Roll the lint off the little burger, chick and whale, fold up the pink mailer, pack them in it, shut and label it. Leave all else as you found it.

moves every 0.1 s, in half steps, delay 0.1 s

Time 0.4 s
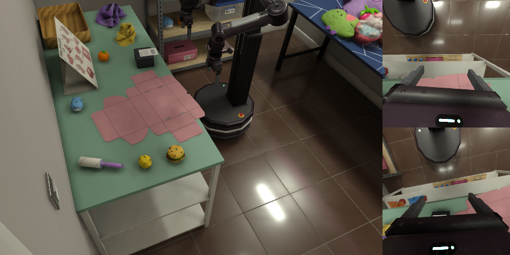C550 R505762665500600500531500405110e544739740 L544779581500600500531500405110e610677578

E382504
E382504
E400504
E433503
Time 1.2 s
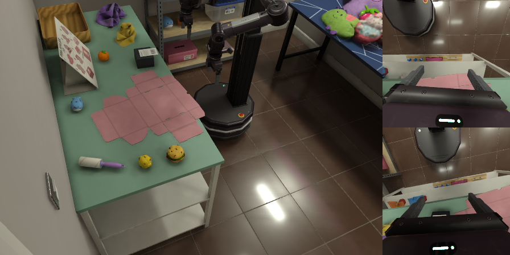C550 R505762665500600500531500405110e544739740 L544779581500600500531500405110e610677578

hold
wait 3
Re482498505
Re472496508
Re475496507
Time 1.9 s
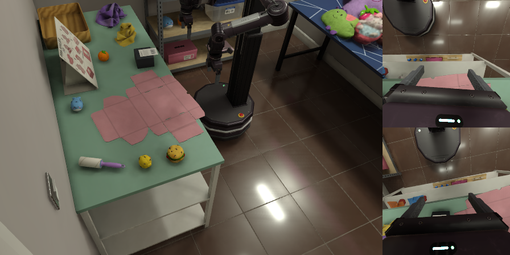C550 R505762665500600500531500405110e542739741 L544779581500600500531500405110e610677578

hold
hold
hold
hold
B503504504
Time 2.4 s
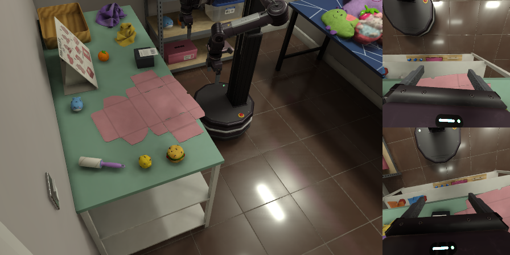C550 R505762665500600500531500405110e539739742 L544779581500600500531500405110e610677578

B507509509
B512515514
B516520519
B520525524
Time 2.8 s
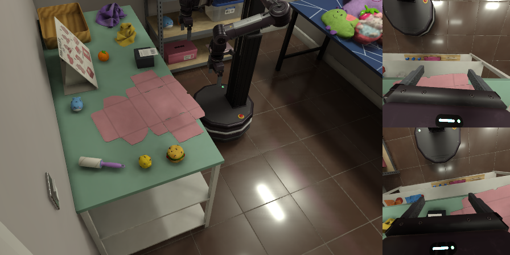C550 R504762659500600500533500406110e537739736 L546778577500600500533500406110e612678574

B523530528
B526535532
B529539536
B531542540
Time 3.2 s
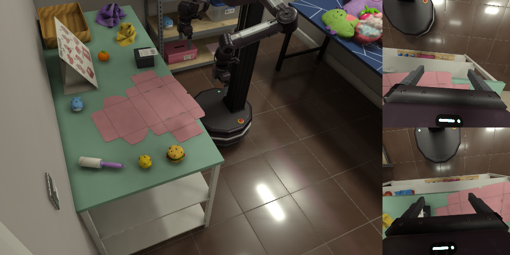C550 R503762633500600500542500409110e529739716 L553778555500600500542500409110e618678561

B534546544
B536549546
B538552549
B540554551
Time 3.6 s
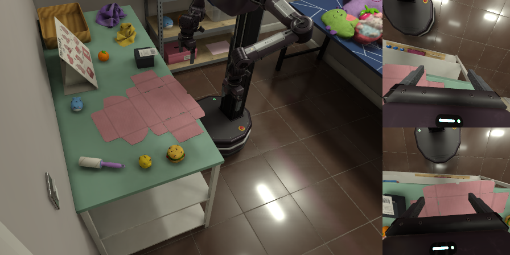C550 R506762602500600500552500415110e521739685 L564779530500600500552500415110e630678543

B541556553
B542557554
B542558554
B542558554
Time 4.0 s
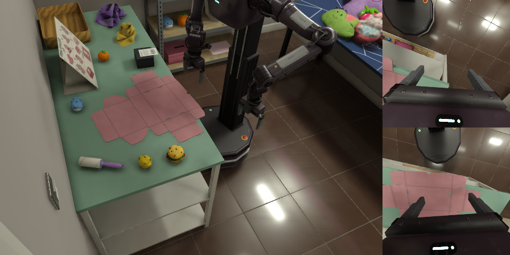C550 R515762561500600500565500424110e517739646 L584779499500600500565500424110e647677522

L502496504 B542558554
B542556553
B541555552
B539553550
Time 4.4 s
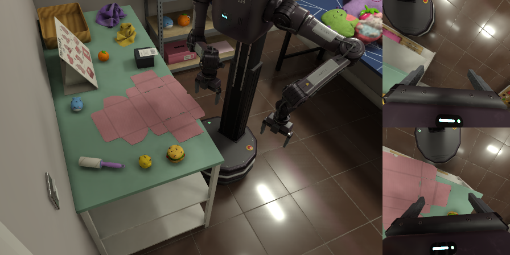C550 R532762521500600500577500436110e520739604 L610779471500600500577500436110e668677504

B537551547
B535548545
B533544542
B530540539
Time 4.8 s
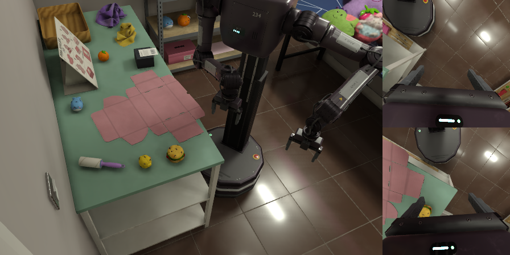C550 R555762484500600500586500450110e528739569 L640779448500600500586500450110e689677492

B528537535
B525532530
B521527526
B517522522
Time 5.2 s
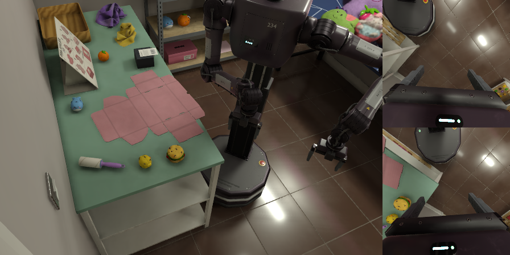C550 R570762465500600500591500458110e537739544 L658779437500600500591500458110e705677484

B514517517
B510512511
B505507506
hold
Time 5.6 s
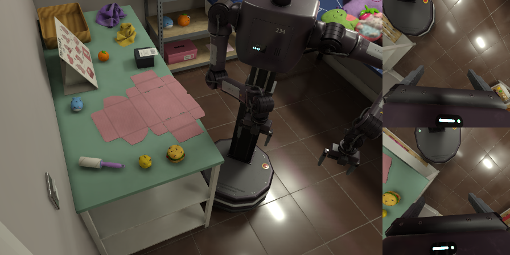C550 R580762455500600500593500463110e542739531 L669779432500600500593500463110e714677481

hold
hold
hold
hold
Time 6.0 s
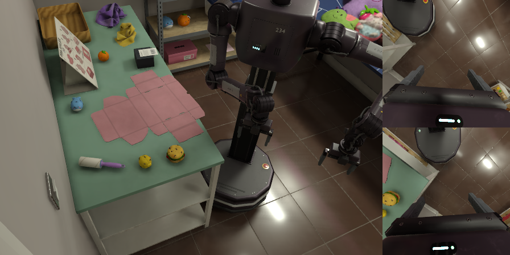C550 R580762455500600500593500463110e542739531 L669778432500600500593500463110e714678481

R500500500
R499504503 L500504504
R498516505e501516497 L498514505e500520500
R498530505e502534495 L500528504e500534500
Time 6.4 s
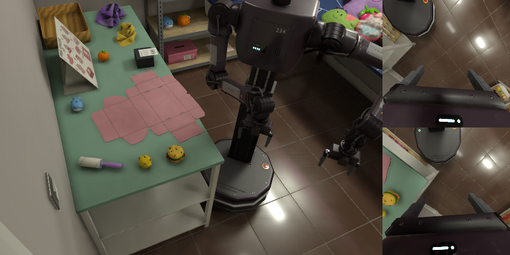C550 R580762455500600500593500463110e543739531 L670779432500600500593500463110e714678481

R499542503e503542497 L499540503e500548500
R500550500e502542499 L501548502e497560503
R499550503e503542501 L501548502e499558503
R499542503e502542499 L499540503e498548501
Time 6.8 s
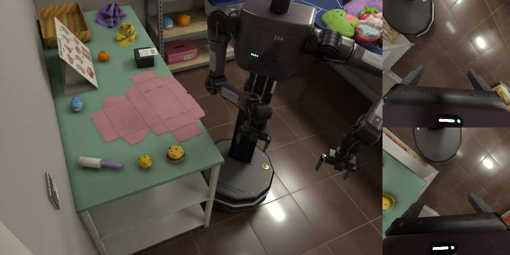C550 R580773455500600500593500463110e543747531 L670790432500600500593500463110e714688482

R499540503e501540497 L500538504e500546500
R499538503e503540497 L500538504e500544500
R499540503e503540497 L499540503e500546500
R499536503e502540495 L499536503e500542500
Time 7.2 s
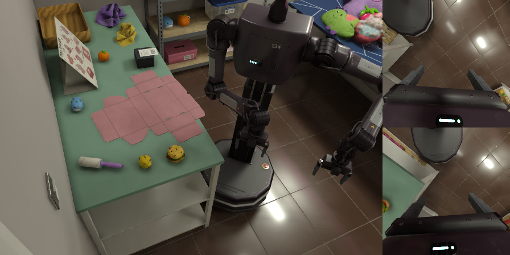C550 R580782455500600500593500463110e543756531 L670799432500600500593500463110e714698482

R499538503e500540496 L500536504e500542500
R499540503e501540497 L500538504e500544500
R499536503e503540497 L499534503e499540498
R499524503e503536492 L499524503e500526496
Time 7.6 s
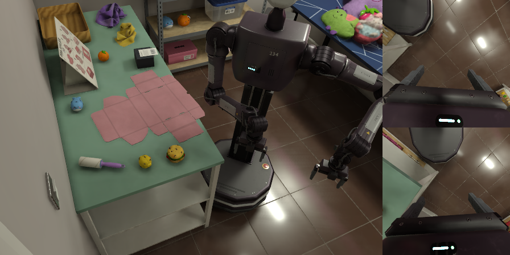C550 R580791455500600500593500463110e543766531 L670808432500600500593500463110e714707482

Re502520493
R499500503
L501498504
hold
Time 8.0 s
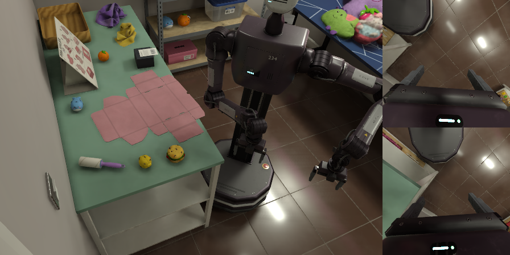C550 R580793455500600500593500463110e543770530 L669810432500600500593500463110e714709481

hold
hold
R494500500
R484502498499500503500
R467506492497502503500
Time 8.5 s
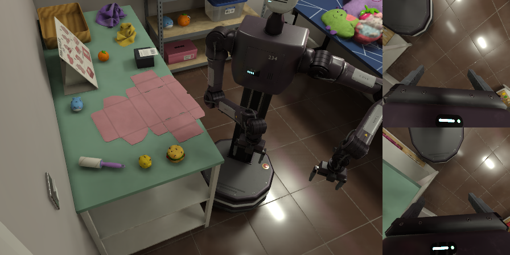C550 R580794455500600500593500463110e543770531 L670810432500600500593500463110e714709481

R447508484496502506500
R425510480495502509500
R407510476494504511500e472500505
R387508476494504513500e469500508
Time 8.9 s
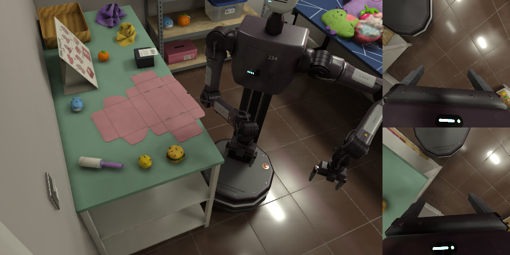C550 R566796450494600497592504462110e538770531 L670810432500600500593500463110e714709481

R368506475492504514500e460498507
R346500475490506517500e450496509
R329492479489506521500e442492512
R312480486491504525500e438488512
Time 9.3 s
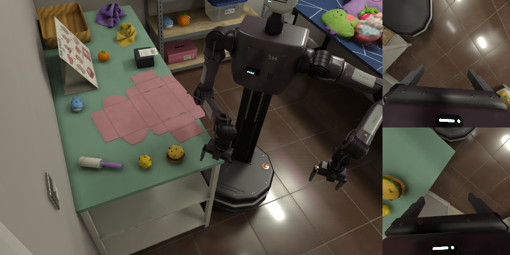C550 R535797444482598492590513457110e529770534 L670810432500600500593500463110e714709481

R296466494489504528500e435486515
R279450505489500532500e428480520
R260434519494490539500e420474525
R255420534502478544500
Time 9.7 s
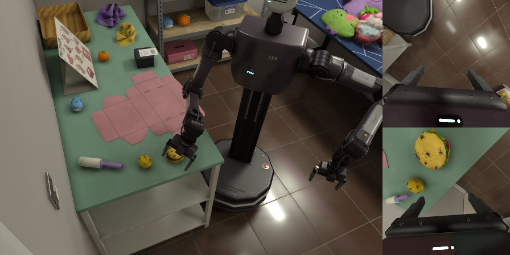C550 R489788444461591485585529456110e515767538 L669810432500600500593500463110e714709481

R299434534517468536500
R359462523527464519500
R396484515533464506500
R411492514535464501500
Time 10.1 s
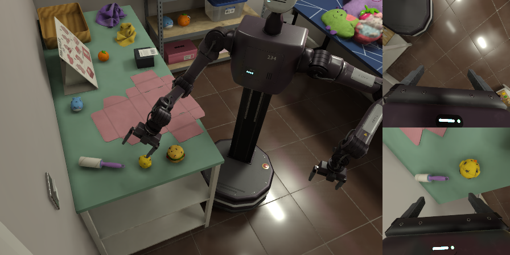C550 R452777449447583484584550478110e503762540 L669810432500600500593500463110e715709481

R415496518533462498500e483480468
R421500523530460495500e485482474
R430504525529458491500e486482471
R439506524526456490500
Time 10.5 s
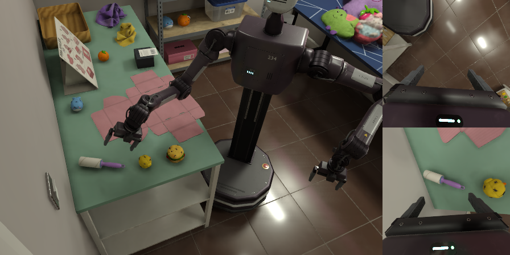C550 R431776453453588491585548520110e500758533 L669810432500600500593500463110e715709481

R448508521523454489500
R457512517519452488500
R465514514514452486500e492482473
R472516511512452487500e494482474
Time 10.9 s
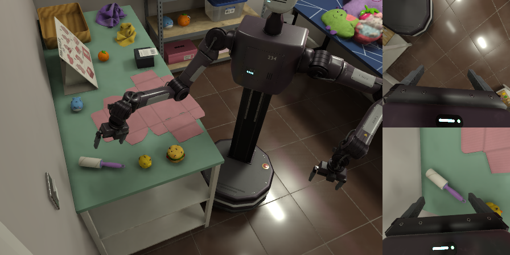C550 R420779457465593492575534557110e497753526 L669810432500600500593500463110e714709481

R481516507510452487500e491480478
R488516503506452487500e491480478
R495516498502454488500e492480480
R499516496501458491500e493482481
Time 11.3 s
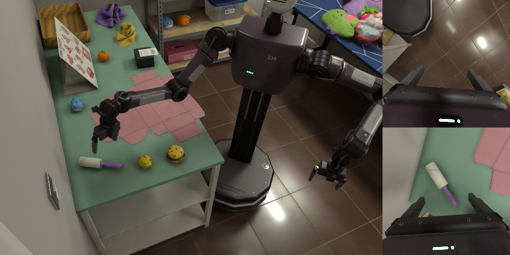C550 R416783458479597487553523582110e496750521 L669810432500600500593500463110e714709481

R502514495499460492500e493482483
R505512491497462493500e493482483
R507510491495466493500e494484485
R508508493495470493500e493486488
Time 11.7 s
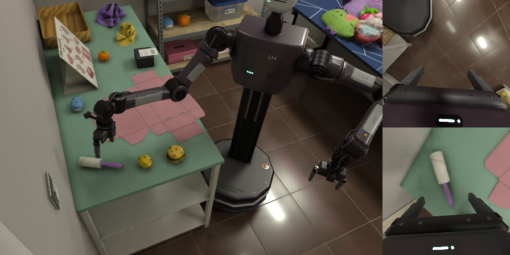C550 R416786456490598481527521594110e495746517 L669810432500600500593500463110e714709481

R508506493496476495500e494488490
R506504493497480497500e495490493
R507502495497486499500
R505500496497492499500
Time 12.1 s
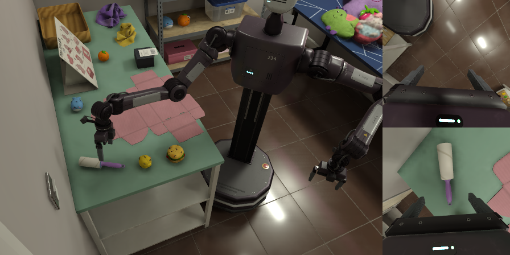C550 R418788454496597477512523597110e494744515 L669810432500600500593500463110e715709481

R502498499497496499500
R501498502
hold
hold
hold
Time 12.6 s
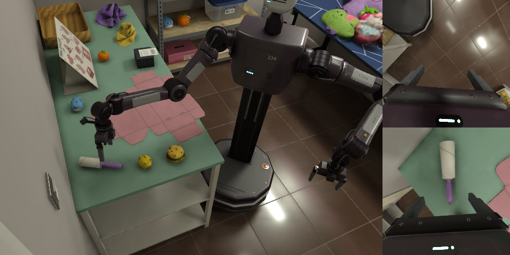C550 R418788453498597476509524597110e494744515 L669810432500600500593500463110e715709481

hold
hold
R502498506
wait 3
R504538494
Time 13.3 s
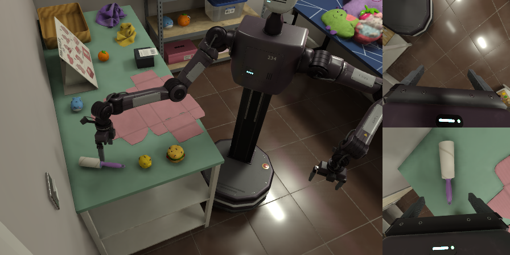C550 R418788454498597476509524597110e494744515 L669810432500600500593500463110e715709481

R510578487500502500500
R511598485500504500500
R508590486500506500500
R505566491
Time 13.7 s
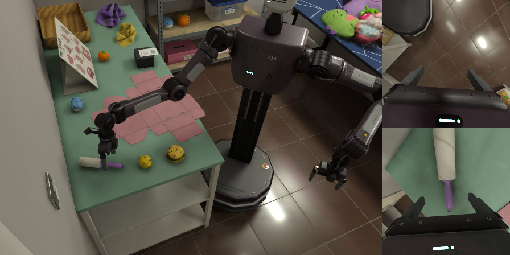C550 R420805450498597476510524597110e493745516 L669810432500600500593500463110e715709481

R502538495
R499514498
R500512500498500501460
R500512500498500501460
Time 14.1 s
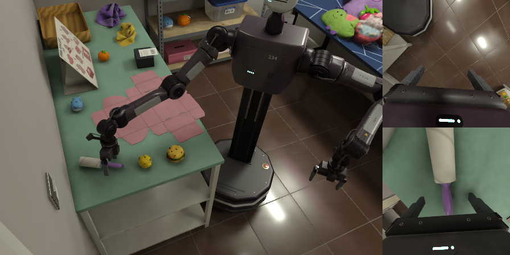C550 R420811449497597477512523597110e491742516 L670810432500600500593500463110e715709481

R502512499496498500460
R502512499496498500500
R501510497494498500460
R499508492494498500460
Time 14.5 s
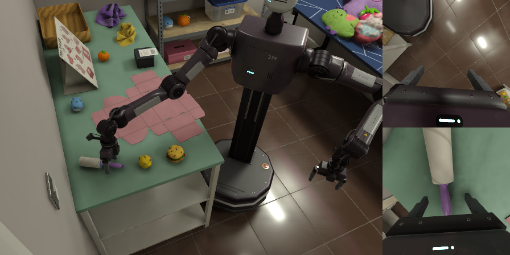C550 R420811450497598479512521597085e491742516 L669810432500600500593500463110e714709481

R500504494494500502460
R501502497494500502460
R502504499496498500460
R502502499497500499460
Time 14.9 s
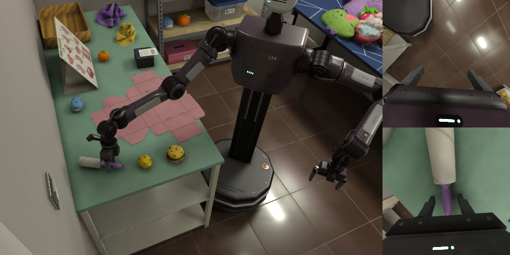C550 R420812449497597477512523597050e492742516 L669810432500600500593500463110e714709481

R500498500498500501460
R501496502498500501473
hold
R501496504
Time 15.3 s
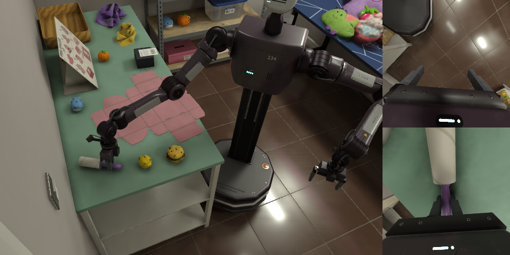C550 R420813449497597476512524596021e492742516 L669810432500600500593500463110e715709481

hold
hold
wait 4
R501476504
R501452504
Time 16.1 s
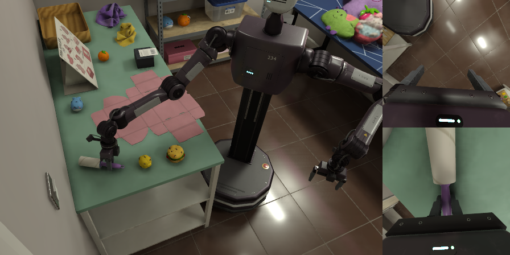C550 R420812449497597476512524596021e492742516 L669810432500600500593500463110e715709481

R503426501
R503416501
R503442501
hold
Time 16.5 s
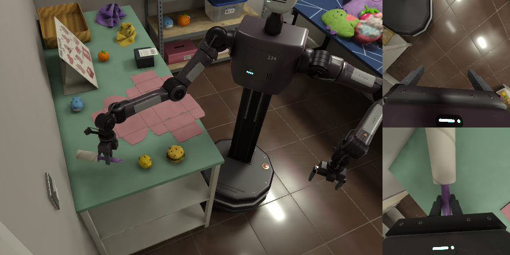C550 R420801449497597476512524596021e494744515 L669810432500600500593500463110e715709481

R501496502
hold
hold
R496496506498502501500
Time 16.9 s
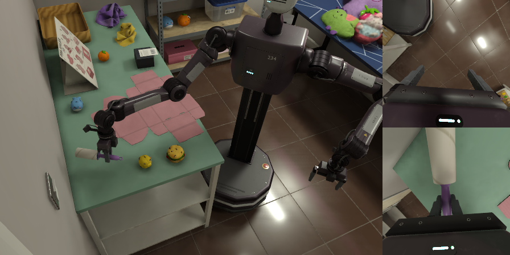C550 R420796449497597476512524596021e494744515 L669810432500600500593500463110e715709481

R484492515498508501500
R467486526496514501500
R450476537493522503500
R441462542490528502500
